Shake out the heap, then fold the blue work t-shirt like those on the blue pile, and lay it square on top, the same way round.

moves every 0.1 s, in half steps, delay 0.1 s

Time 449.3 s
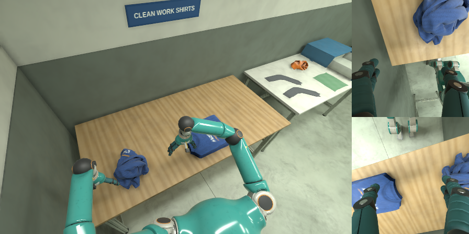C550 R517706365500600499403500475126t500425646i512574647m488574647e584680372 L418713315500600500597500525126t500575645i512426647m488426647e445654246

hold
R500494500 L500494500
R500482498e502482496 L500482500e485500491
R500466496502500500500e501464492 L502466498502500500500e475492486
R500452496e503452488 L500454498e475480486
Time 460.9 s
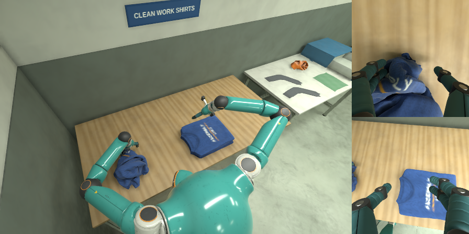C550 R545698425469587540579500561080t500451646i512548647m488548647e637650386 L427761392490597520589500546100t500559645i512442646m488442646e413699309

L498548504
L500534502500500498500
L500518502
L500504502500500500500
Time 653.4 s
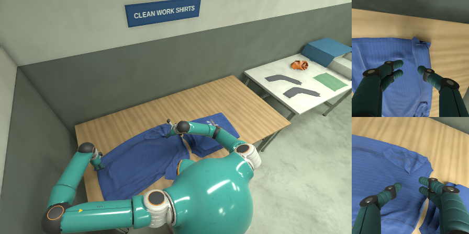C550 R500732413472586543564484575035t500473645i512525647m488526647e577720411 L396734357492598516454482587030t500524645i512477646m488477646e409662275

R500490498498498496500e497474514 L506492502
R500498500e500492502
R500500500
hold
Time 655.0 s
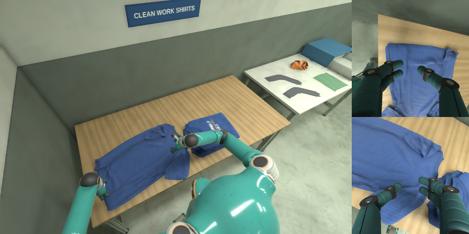C550 R507730387468586538553483583035t500473645i512525647m488526647e582716396 L411733318490598515444482581030t500524645i512477646m488477646e433662239

hold
hold
hold
hold
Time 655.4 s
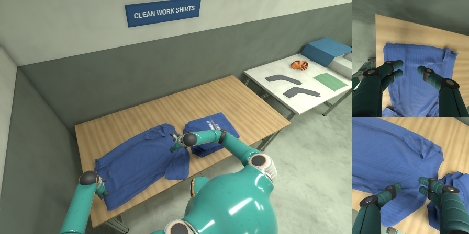C550 R506730387468587538553483583035t500473645i512525647m488526647e582716396 L411733319490598515444482581030t500524645i512477646m488477646e432662240

hold
hold
hold
R504504494498496498500t500498500i500503500m500502500 L502504498t500504500i500496500m500497500
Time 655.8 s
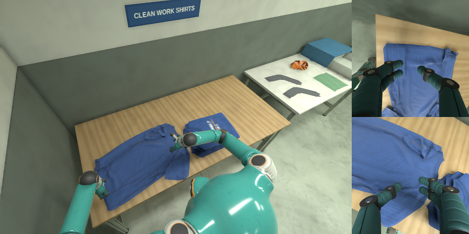C550 R506730387468587538553483583035t500473645i512525647m488526647e582716396 L410733319490598515444482581030t500524645i512477646m488477646e432662240

R505510488498492494500e504490508 L502510496498500498500t500505500i500495500m500495500
R509518479495488490500e507480514 L503516492
R512522471493484488500i500501500e509478515 L507520490496500498500
R516528465491480487500e509480513 L509526485496502496500t500501500
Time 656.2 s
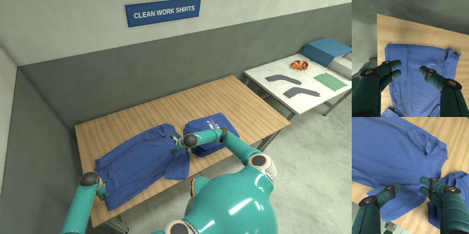C550 R508734383470590532545483588039t500471645i512528647m488528647e584713398 L411736317491599513444485581039t500528645i512473646m488472646e432663239

R516532461489478485500e507480512 L509530485494502496500
R517534459489476483500e505478510 L509530483494500496500
R515532459491476483500e501478510 L509530485496500496500
R518532461491476483500e497478508 L509530485496500496500
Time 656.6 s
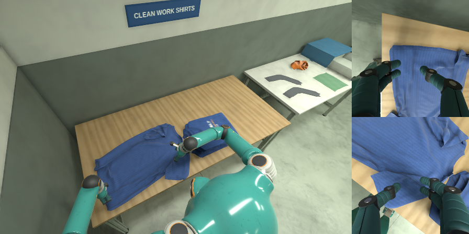C550 R512741374477595521527485595039t500471645i512528647m488528647e585709400 L413742314494599509444489582040t500529645i512472646m488472647e432664239

R518534461489478483500e495478508 L509532483494502496500
R515532459489478483500e492478506 L509530483494502496500
R515532459489476483500e488478503 L509530485496500496500
R515532459489476483500e486482501 L509530485496500496500
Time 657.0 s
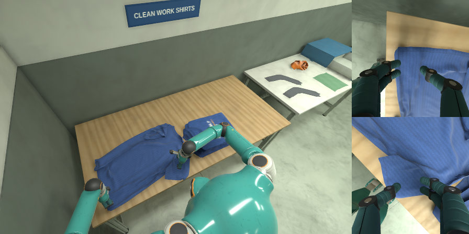C550 R515748364486598511508490599039t500471645i512528647m488528647e583704402 L415749310497600505444494583040t500529645i512472646m488472647e432666239

R518534461489478483500e486496497 L509530483494502496500
R516530463491480485500 L507526486
R512524469493482486500 L507522490496500498500
R508520475493486490500 L505518492
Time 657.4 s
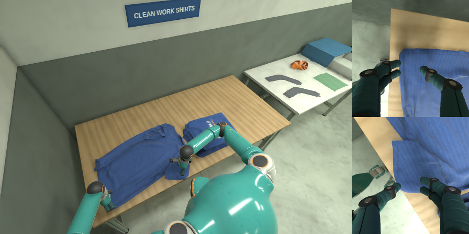C550 R519755356497600503492497600039t500471645i512528647m488528647e579705400 L417755307499600501445498583040t500529645i512472646m488472647e431668240

R507514484496490492500 L504512494498500498500
R503506492
hold
R500500500 L500500500
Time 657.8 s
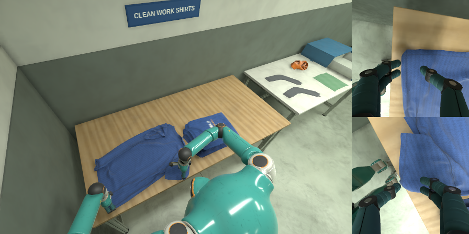C550 R520756354500600501487499599039t500471645i512528647m488528647e578706400 L418756306500600500445500583040t500529645i512472646m488472647e431668240

hold
L500502500
R502504500 L500504502
R504506498 L500508502
R506510496 L500514504
R506514496 L498520504
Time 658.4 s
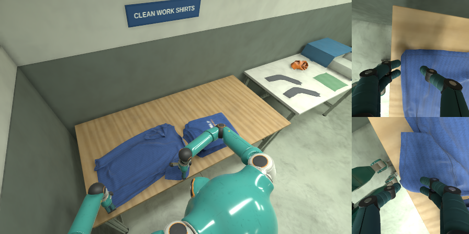C550 R520758353500600501487499599039t500471645i512528647m488528647e579707399 L418758307500600500445500583040t500529645i512472646m488472647e431669241

R506518496 L498522504
R508520494 L498524504
R506522496 L500524504
R504522496 L500522502
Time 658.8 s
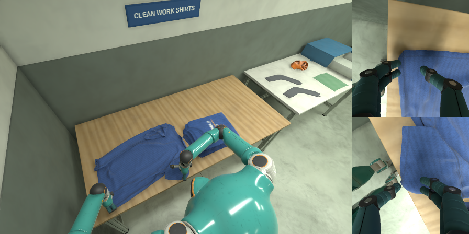C550 R522762352500600501487499599039t500471645i512528647m488528647e580709399 L417763308500600500445500583040t500529645i512472646m488472647e430672243

R502522498 L500520500
R500522500 L500520500
R500522500 L500518502
R500520500 L500514502
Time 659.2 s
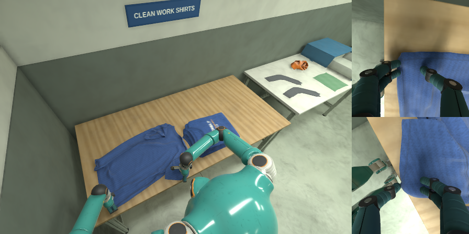C550 R522767352500600501487499599039t500471645i512528647m488528647e581712398 L417768308500600500445500583040t500529645i512472646m488472646e430674244

R500514500 L500510500
R500510500 L500508500
hold
hold
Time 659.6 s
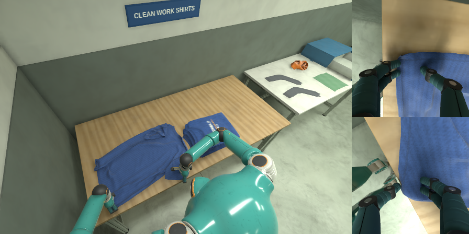C550 R522769352500600501487499599039t500471645i512528647m488528647e581713397 L417768308499600500445500583040t500529645i512472646m488472646e430675244

Li500499501
hold
Rt500504500i500496500m500496500 Lt500497500i500503501m500504500
Rt500505500i500495500m500495500 Lt500496500
R498502500i500495500 Lt500496500i500504500m500504500
Rt500505500i500495500m500495500 Lt500496500i500504500m500504500
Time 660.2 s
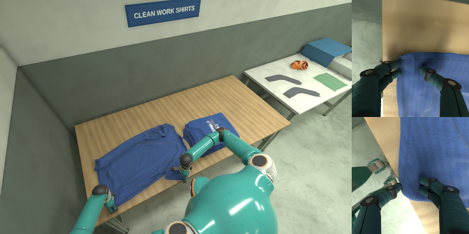C550 R522769352500600501487499599031t500475645i512524647m488524647e581713397 L417768308500600500445500583034t500526645i512474646m488475646e430675244

R500502500t500505500i500495500m500495500 Lt500496500i500504500m500504500
Rt500505500i500495500m500495500 Lt500496500m500504500
Rt500505500i500495500m500495500 Lt500496500i500503500m500504500
Rt500505500i500495500m500495500 Lt500496501i500503501m500504501
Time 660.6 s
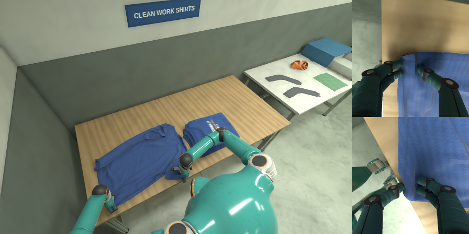C550 R522769352500600501487499599021t500481645i512519647m488519647e581713397 L417768308499600500445500583027t500522645i512477646m488478646e430675244

Rt500505500i500495500m500495500 Lt500496500i500503501m500504500
Rt500505500i500495500m500495500 L502508498t500495500i500503501m500504500
Rt500505500i500495500m500495500 Lt500494500i500504501m500505500
Rt500505500i500495500m500495500 Li500504500m500505500
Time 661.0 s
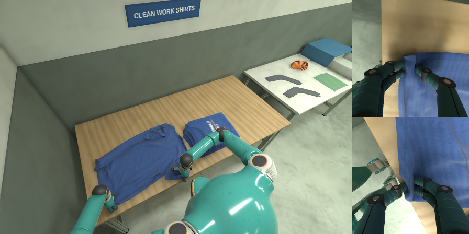C550 R522769352500600501487499599009t500487645i512514647m488513647e581713397 L417768308499600500445499583019t500517646i512480646m488482646e430675244

Rt500505500i500495500m500495500 Lt500495500i500504500m500505500
Rt500505500i500495500m500495500 Lt500494500i500504500m500505500
Rt500505500i500495500m500495500 Li500504500m500505500
Rt500506500i500495500m500494500 Lt500494499i500504500m500505500
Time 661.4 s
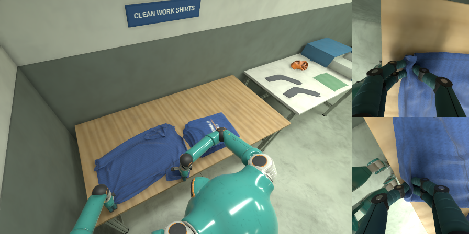C550 R522769352500600501487499599001t500491646i512510647m488510647e581713397 L417768308499600501445499583009t500513646i512485646m488488647e430675244

Rt500506499i500494499 Lt500500499i500504500m500505500
Rt500502499i500493499m500498499 Li500504500m500505500
R498504500498500500500i500493499 Lt500501500i500504500m500505500
Rt500514493i500490495m500489495 L500508498i500504500m500505500
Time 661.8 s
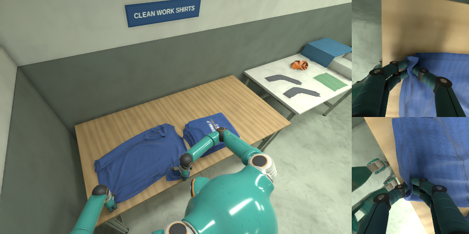C550 R522769352500600501487499599001t500490647i512507648m488509648e581713398 L417768308499600500445499583006t500513645i512488646m488492647e430675244

Rt500525487i500484491m500481491 Lt500501500m500505500
Rt500532480i500478487m500475487 Li500504501m500505500
Lm500506500
Rt500529481 Li500504500m500501500
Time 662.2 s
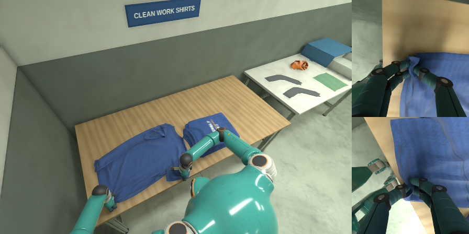C550 R522769352500600500487500599000t500493646i512507647m488507647e582713398 L417768308499600500445499583005t500515646i512491647m488496647e430675244

Li500505500
Lt500499500i500505500
Li500505500
Lt500494498i500504498m500505498
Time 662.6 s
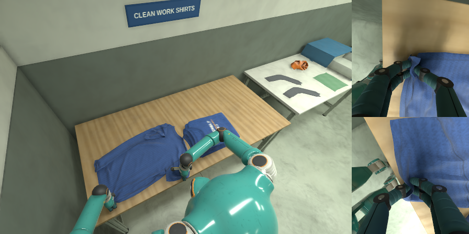C550 R522769352500600500487500599000t500493646i512507647m488507647e582713398 L417768308499600500445499583003t500516646i512495647m488496647e430675244

Lt500483493i500510495m500513494
Lt500474486i500517490m500521489
R500502500 Lt500472485i500519489m500522488
hold
Lt500473485
hold
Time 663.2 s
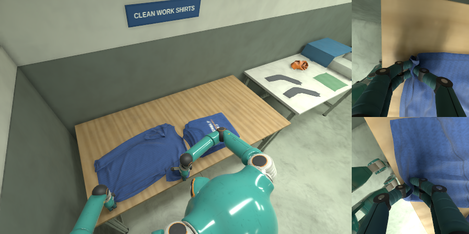C550 R522769352500600500487500599000t500493646i512507647m488507647e582713398 L417768308499600501445499583000t500513645i512497646m488498646e430675244

R498496500502498500500 L502504498498500498500
R498486500504498502500 L500500498
R496472502506496504500 L500494500498500498500
R494456504508496505500 L498486502498500498500
R490446507512494505500 L496478504496500498500
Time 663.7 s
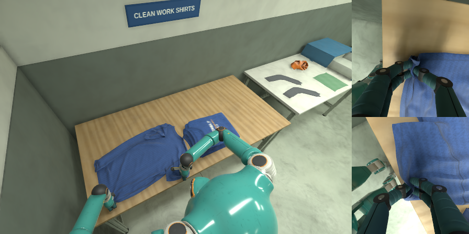C550 R522765352498600504485496599000t500493646i512507647m488507647e580710398 L417767308500600499445501583000t500513645i512497645m488498646e430674244

R487440513514492507500e477450509 L496474504
R485440515514492507500e475428516 L496476506496500498500
R485444517516492507500e479428513 L495478508496500498500
R483448521514492507500e486446507 L493480510496500498500
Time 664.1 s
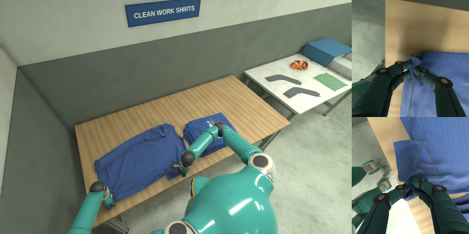C550 R519752355492599515480484597000t500493646i512507647m488507647e575697401 L416762309501600497445503583000t500513645i512497645m488498646e430673246

R482450525510492505500 L493482510496500498500
R478452531508492503500t500529482 L493484512496500498500
R472452538508492501500 L491482515498500498500
R471454544506492502500 L489484517498500498500
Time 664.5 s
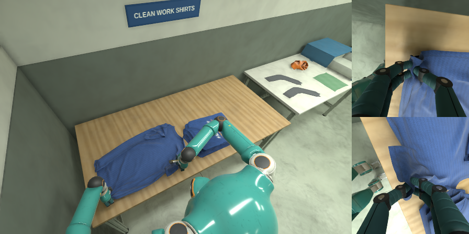C550 R514741362487597522475475594000t500494646i512507647m488507647e574688402 L415758312503600494445506583000t500513645i512497645m488498646e429672249

R469460548506492502500 L489488519496500498500
R467470552506492504500 L489490519496500498500
R467478552506492504500 L489492519496500498500
R467486550506492502500 L489494519496500498500
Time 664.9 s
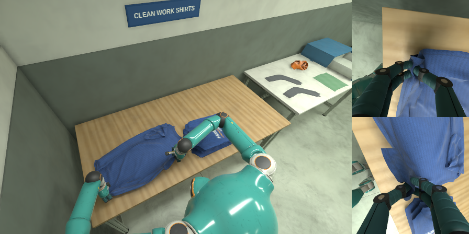C550 R507733373484595526470471591000t500494646i512507647m488507647e576683404 L412755316504600492445509583000t500513645i512497645m488498646e429673254

R465492552508494501500 L489496519
R465496556508494503500 L489498521498500500500
R465498556506492504500e504488504 L487500521496500498500
R465498556506492502500 L487500521496500498500
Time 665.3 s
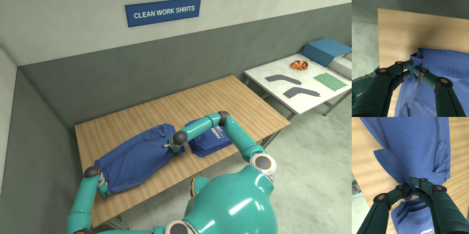C550 R500731385482594530466466587000t500494646i512507647m488507647e576680404 L410754320505599490445512583000t500513645i512497645m488498646e428675260

R463498556506492502500 L487500521
R463498554506492504500 L487498521498500500500
R465502552506492504500 L489500519496500498500
R467510554504492502500e492514495 L489504519496500498500
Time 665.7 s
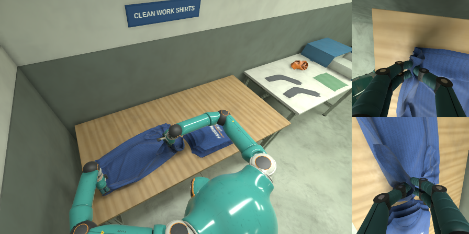C550 R492731397479592533461461584000t500494646i512507647m488507647e575680404 L407754324507599487445514583000t500513645i512497645m488498646e428677266

R467518554502494500500 L489508521496500498500
R465528552502494500500 L489510521
R467536550502492500500 L489512519496500500500
R469540546504492500500 L489512517496500500500
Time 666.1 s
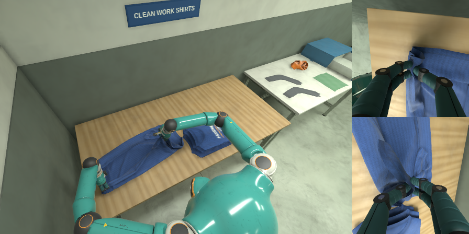C550 R485736409477592533456460581000t500494646i512507647m488507647e572684402 L405755329508599485446517582000t500513645i512497645m488498646e429680273

R473542542504492500500 L491514515498500498500
R474546538502492500500 L493516512498500498500
R476546534502492500500 L493516512496500498500
R478550529502492498500 L493516512496500498500
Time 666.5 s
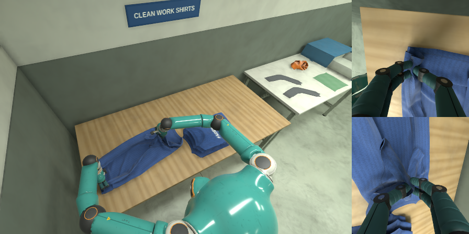C550 R479745418476591533451460577000t500494646i512507647m488507647e567688399 L403758332509598482446520582000t500513645i512497645m488498646e431683280

R480554527502492498500 L493518510496500498500
R483556521502492500500 L495520508
R487554517502494500500 L496518506498500500500
R489546513502496500500 L496514504498500500500
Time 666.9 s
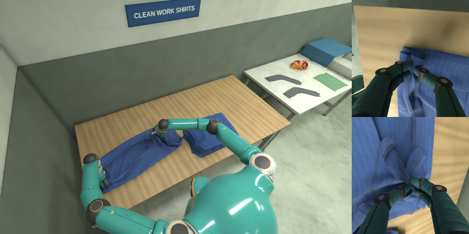C550 R475757423476592532446460574000t500494646i512507647m488507647e562694395 L402762334511597480446523581000t500513645i512497645m488498646e433686285

R493534508502496500500 L498512502
R496522504 L498508500498500500500
Re498498500
L500500502
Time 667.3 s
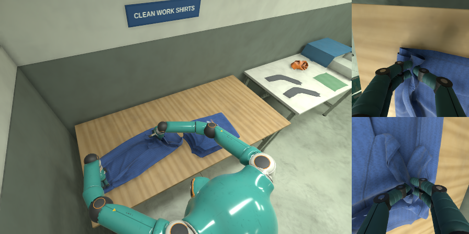C550 R473764425475591532444459573000t500494646i512507647m488507647e561696393 L401764334511597478446524581000t500513645i512497645m488498646e433687287

hold
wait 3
Rt500528482m500477488 Lt500474485i500518490m500521488
Rt500518488i500487492m500486492 Lt500482490i500509494m500511493
Rt500496497i500506498m500505498 Lt500501498i500490500m500491499
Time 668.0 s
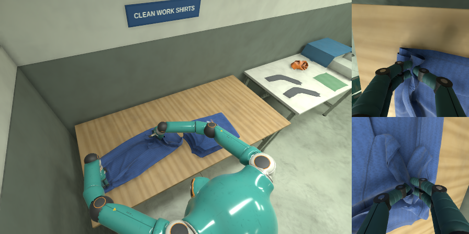C550 R473764425475591533445459573000t500494646i512507647m488507647e561696393 L401764335511597478446524581000t500513645i512497645m488497646e433687287

Rt500478500i500521500m500521500 Lt500516500i500475501m500476500
Rt500474501i500524501m500524501 Lt500520501i500475502m500476501
Rt500477501i500521501m500521501 Lt500519502i500479501m500476501
Rt500490500i500509500m500509500 Lt500508501i500490500m500488500
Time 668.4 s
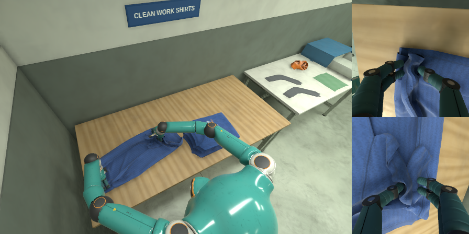C550 R474764425475591533445459573041t500470645i512528647m488528647e561696393 L401764335511597478446524581039t500530645i512473647m488474647e433687287

Rt500498500 Li500496500m500495500
hold
Rm500499500 Lt500499500m500501500
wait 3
R498500502 L500500502
L498500504
